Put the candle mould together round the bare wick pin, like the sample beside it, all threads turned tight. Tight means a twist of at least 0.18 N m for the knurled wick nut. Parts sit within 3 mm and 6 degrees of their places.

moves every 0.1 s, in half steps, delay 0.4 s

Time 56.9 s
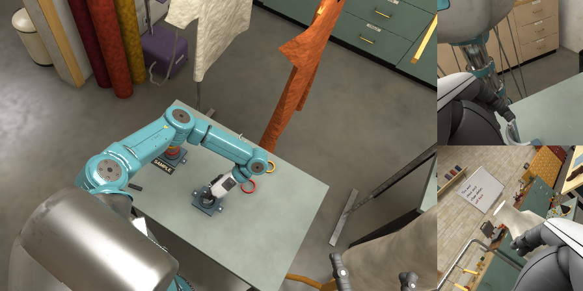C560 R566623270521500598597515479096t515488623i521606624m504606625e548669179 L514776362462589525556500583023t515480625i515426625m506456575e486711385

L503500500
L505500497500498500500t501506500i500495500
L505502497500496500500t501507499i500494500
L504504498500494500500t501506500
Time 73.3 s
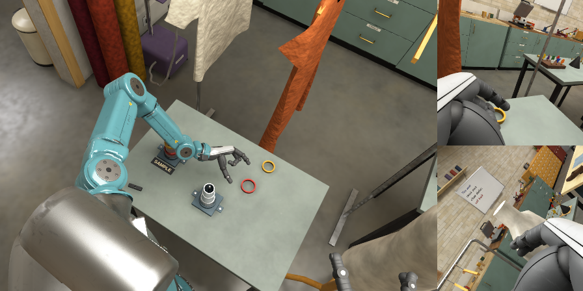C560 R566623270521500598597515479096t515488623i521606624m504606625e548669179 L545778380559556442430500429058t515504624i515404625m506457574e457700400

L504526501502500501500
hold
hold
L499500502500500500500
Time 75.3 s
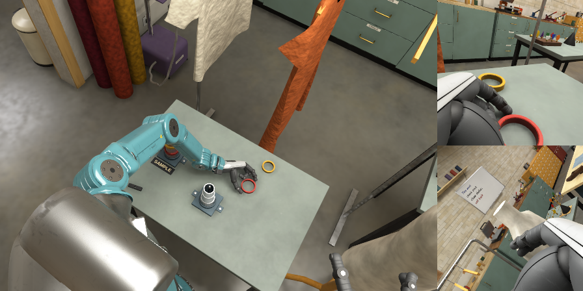C560 R566623270521500598597515479096t515488623i521606624m504606625e548669179 L554807380553560440425500434046t516495625i516411626m506456574e475719386

Lt499493499i500506499m500500499
Lt500486498i501514498m500500497
Lt500480497i501520497
L500500500t500482498m500500497
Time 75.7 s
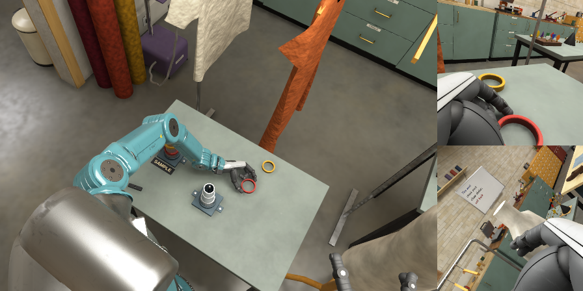C560 R566623270521500598597515479096t515488623i521606624m504606625e548669179 L554807379553560440425500434038t516489625i515417626m506457574e475719386

L499496502t500480497i501521497m500500497
L499476502m500500497
L499452502498500499500m500500497
L491426498m500500497
L479408491498502499500
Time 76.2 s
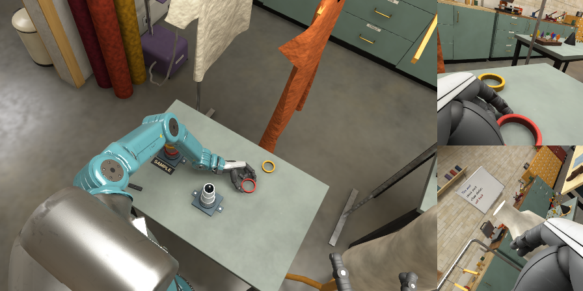C560 R566623270521500598597515479096t515488623i521606624m504606625e548669179 L554806380553561440425500434034t516487624i515419625m506456570e475718387

L465402482500504500500m500500497e438426545
L451408478500504500500
L437420473
L427430467498504499500m500499498
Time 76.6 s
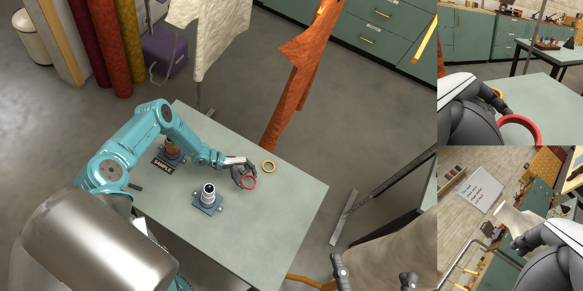C560 R566623270521500598597515479096t515488623i521606624m504606625e548669179 L552792379553560440425500434034t516487624i515419625m506456567e467707395

L418442462498506499500
L413448461
L410454461
L414464464500504500500
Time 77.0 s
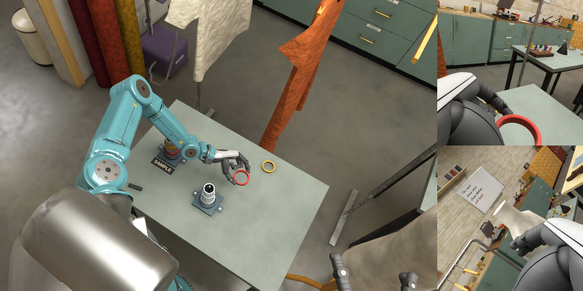C560 R566623270521500598597515479096t515488623i521606624m504606625e548669179 L539774374552560439424500435034t516487624i515419625m506456564e450694402

L434494470
L457522481
L480540489497502500500
L494548498
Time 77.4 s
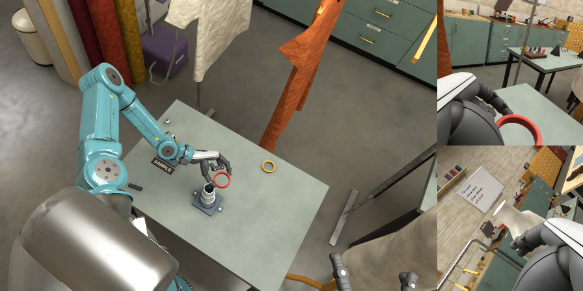C560 R566623270521500598597515479096t515488623i521606624m504606625e548669179 L520764366551561439422501437034t516487624i515419625m506455563e432685401

L500550500
L500548500
L500544500
L500538500
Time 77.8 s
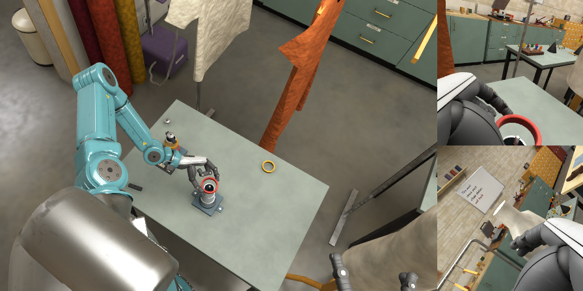C560 R566623270521500598597515479096t515488623i521606624m504606625e548669179 L514771364550560437422500438034t516487624i515419625m506455563e434688401

L500524500
hold
hold
hold
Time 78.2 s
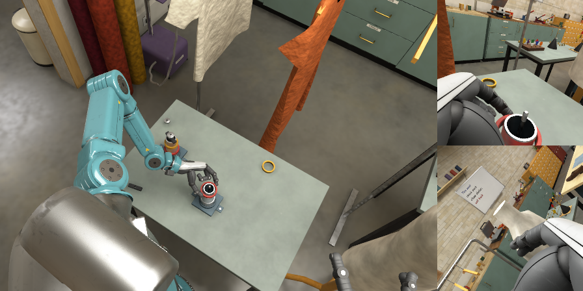C560 R566623270521500598597515479096t515488623i521606624m504606625e548669179 L514781364550560437422500438034t516487624i515419625m506455563e441694401

L501502498
L501506498501500498500
L501510498
L500514500
L499520502
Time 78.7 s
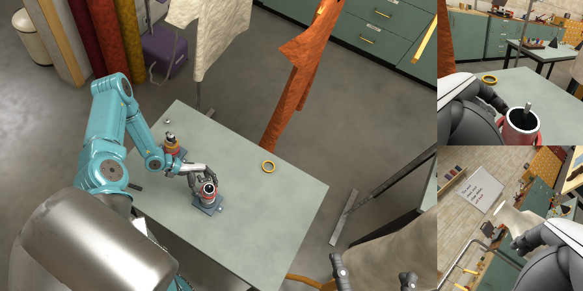C560 R566623270521500598597515479096t515488623i521606624m504606625e548669179 L514782363550560437422500438034t516487624i515419625m506455563e442695401

L500526500
L500530500
L500530500
L500530500
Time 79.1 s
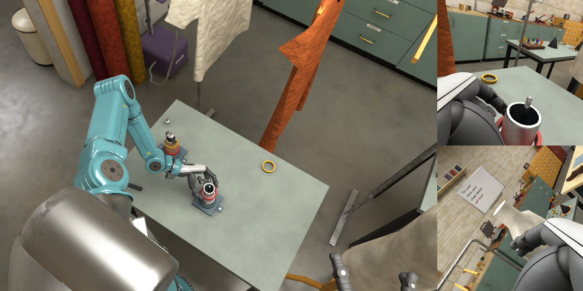C560 R566623270521500598597515479096t515488623i521606624m504606625e548669179 L514785363550560438422501438034t516487624i515419625m506455563e444697401

L500528500
L500522500
L500514500
hold
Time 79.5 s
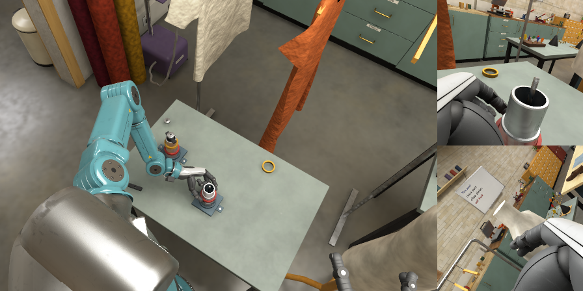C560 R566623270521500598597515479096t515488623i521606624m504606625e548669179 L514792363550560437422501438034t516487624i515419625m506455563e448702399

hold
hold
Lt500490499i501511499
Lt501500500i500501500
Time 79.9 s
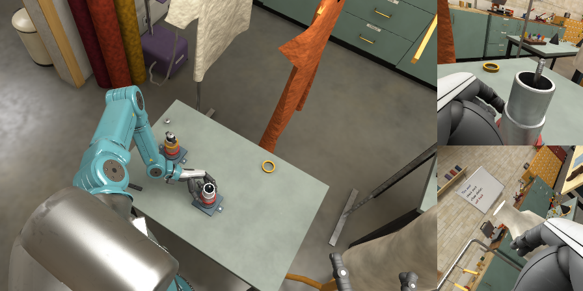C560 R566623270521500598597515479096t515488623i521606624m504606625e548669179 L514795363550560437422501438034t516487624i515419625m506455563e449705399

L501498498t500501500i500499500
L500494500t500501500i500498500
L500476503t500502500i500498500
L498450506500498500500t500502500i500498500
L497422510500494500500t499509500i500492500m500501504
L500402516502492501500t499511500i500490500m500500506
L511396524502490501500t499509500m500500506
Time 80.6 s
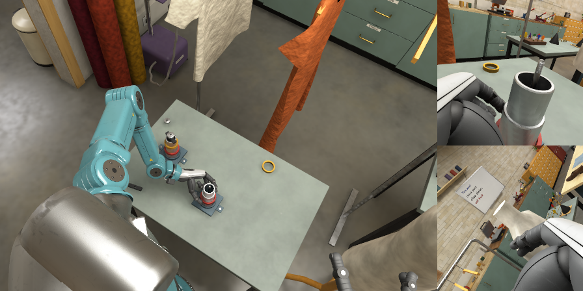C560 R566623270521500598597515479096t515488623i521606624m504606625e548669179 L514794363550560438422501438038t516489624i515417625m506455563e448703399

L526400531502486501500t500504500m500500506
L549424544502484501500m500501505
L570454553502482501500m500501504
L583490559502480501500
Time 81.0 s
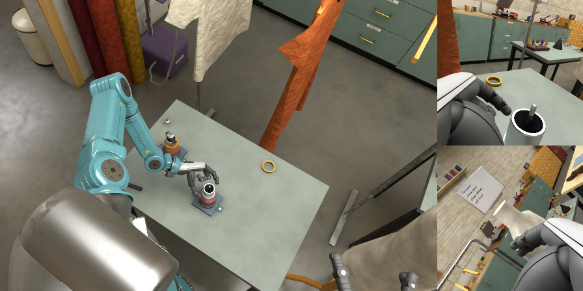C560 R566623270521500598597515479096t515488623i521606624m504606625e548669179 L514776366553561441425501434051t515498624i514409625m506456567e435689401

L587520557500480503500e571526511
L587542554502478504500e591528509
L587550552503478503500
L582558548503478503500
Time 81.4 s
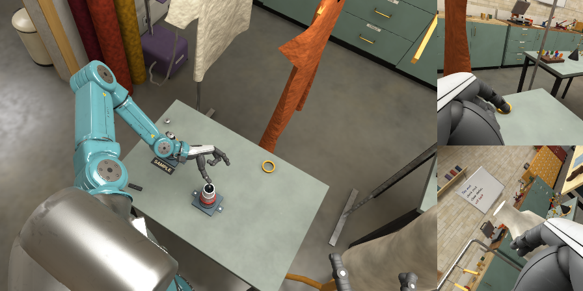C560 R566623270521500598597515479096t515488623i521606624m504606625e548669179 L526763376559562449434501425054t515500624i514407625m506457573e434686401

L581558547502480504500
L581560547502480504500
L581562547502482504500
L576566543503484503500
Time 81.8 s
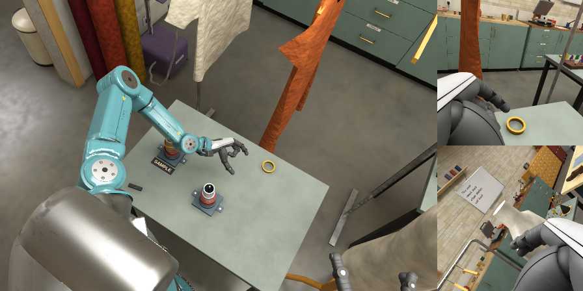C560 R566623270521500598597515479096t515488623i521606624m504606625e548669179 L545771388564564458446500416053t515500624i514407625m506457574e454693401

L571564536503488503500
L548560520502492501500
L526550506502494501500
L508532499
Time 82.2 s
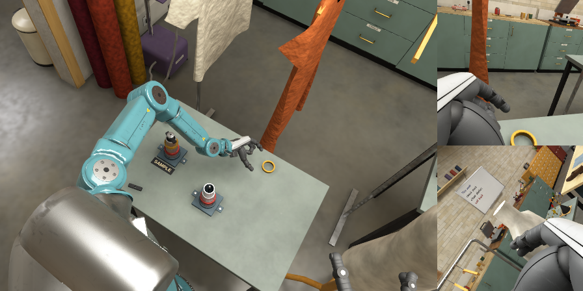C560 R566623270521500598597515479096t515488623i521606624m504606625e548669179 L563784398568566467457500410053t515500624i515407625m506457574e473704395

hold
hold
hold
hold
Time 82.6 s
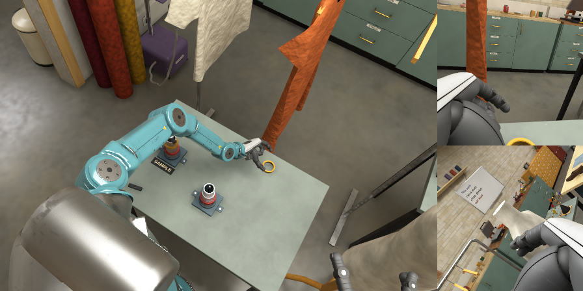C560 R566623270521500598597515479096t515488623i521606624m504606625e548669179 L573795402569567471461500408053t515500624i515407625m506457574e482713386

L503516497t500497500i501503500
L507530495t500495500i501506500
L511536496
L511536496498500499500t500495500i500504500
